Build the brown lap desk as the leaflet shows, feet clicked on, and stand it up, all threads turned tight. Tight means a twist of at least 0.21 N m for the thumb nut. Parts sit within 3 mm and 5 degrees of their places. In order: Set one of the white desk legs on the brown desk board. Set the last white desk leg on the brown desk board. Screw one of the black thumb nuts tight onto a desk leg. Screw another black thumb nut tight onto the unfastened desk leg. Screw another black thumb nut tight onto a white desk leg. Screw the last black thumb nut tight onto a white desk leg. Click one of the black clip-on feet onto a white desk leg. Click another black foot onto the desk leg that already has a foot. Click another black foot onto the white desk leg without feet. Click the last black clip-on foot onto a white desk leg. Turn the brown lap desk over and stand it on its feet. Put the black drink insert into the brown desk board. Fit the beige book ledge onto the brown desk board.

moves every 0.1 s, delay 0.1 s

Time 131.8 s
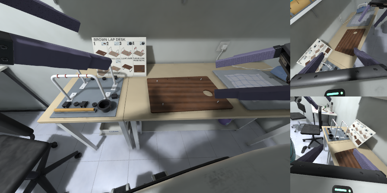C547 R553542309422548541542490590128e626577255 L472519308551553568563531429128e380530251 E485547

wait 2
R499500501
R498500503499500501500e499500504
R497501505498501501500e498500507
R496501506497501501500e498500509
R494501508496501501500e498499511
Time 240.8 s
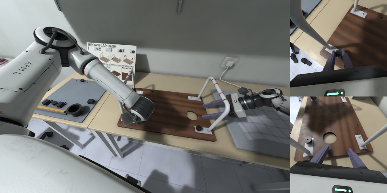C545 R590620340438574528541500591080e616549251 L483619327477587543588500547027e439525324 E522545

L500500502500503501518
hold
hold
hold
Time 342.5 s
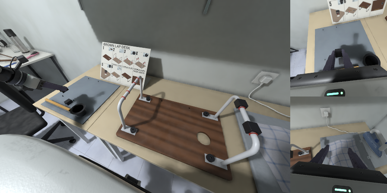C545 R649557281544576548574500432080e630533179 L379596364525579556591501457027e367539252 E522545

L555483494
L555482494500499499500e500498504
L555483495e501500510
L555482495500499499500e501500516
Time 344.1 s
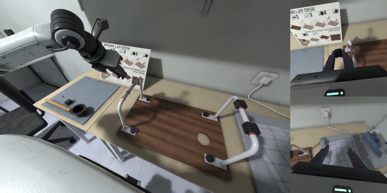C545 R649558281544576548574500432080e630534179 L479564355522579558593500464027e395531307 E522545

L530505497
L515516499
L505514500
hold
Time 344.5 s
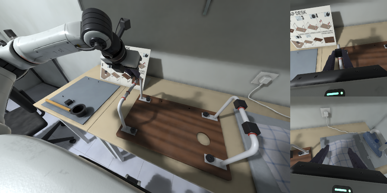C545 R649558281544576548574500432080e630534179 L490567354521579558594500465027e403531313 E522545

hold
hold
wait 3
L499503501
L499506502500499501500
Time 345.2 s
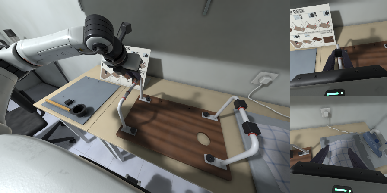C545 R649558281544576548574500432080e630534179 L490567354522579558594500465027e402531313 E522545

L500509501
L501511500500500500500
L500512500
L499512500
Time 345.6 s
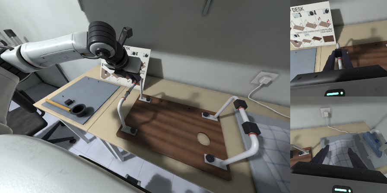C545 R649558281544576548574500432080e630534179 L490571354521579558594500466027e402533313 E522545

L500512500
L500515500
L499522500
L499528500
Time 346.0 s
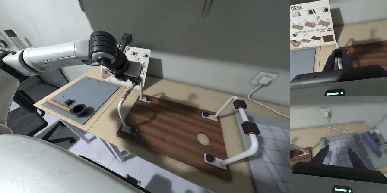C544 R649558281544576548574500432080e630534179 L490574355522577560594500466027e402535313 E522545

L499529500
hold
hold
L499521500
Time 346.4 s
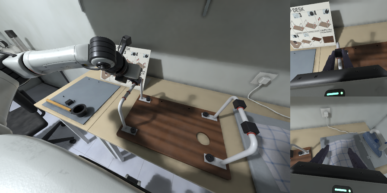C544 R649558281544575549574500432080e630534180 L490574355523575562594500466027e401536313 E522545

L499513500
L499506500
L500500500
L500498500e504493502
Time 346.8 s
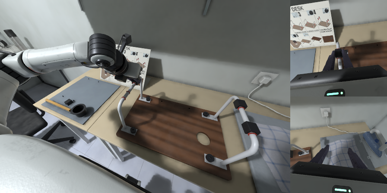C545 R649558281544576548574500432080e630534179 L490573354522577560594500466027e402535312 E522545

hold
hold
hold
L500498500499500501518
hold
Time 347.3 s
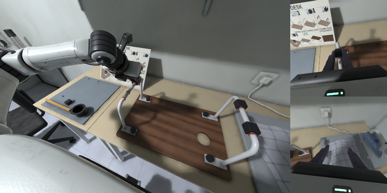C545 R649557281544576548574500432080e630534179 L490574354521578559594500466027e402534312 E522545

hold
hold
L499499498
L497488496
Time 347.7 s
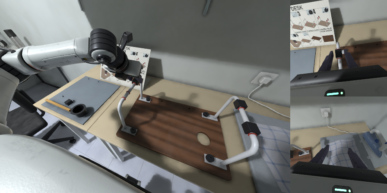C545 R649558281544576548574500432080e630534179 L490573354521578559594500466045e402533312 E522545

L492474493500500500500
L479469492
L466471491499500500500
L455479492498501501500
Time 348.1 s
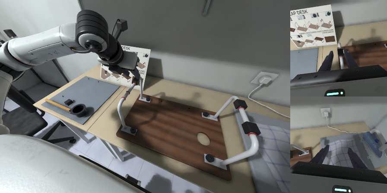C545 R649558281544576548574500432080e630534179 L485563352521578559594500466045e399530310 E522545

L449489494497501502500
L447501496495502502500
L446512498492503503500
L447520499490503505500
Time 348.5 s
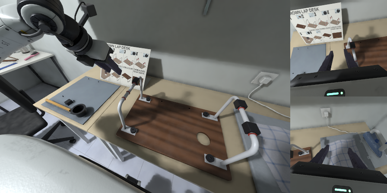C545 R649558281544576548574500432080e630534179 L461559349521582553593500463045e379533290 E522545

L448524500489503505500
L449527500489504505500
L450529501490504505500
L451529502491504505500
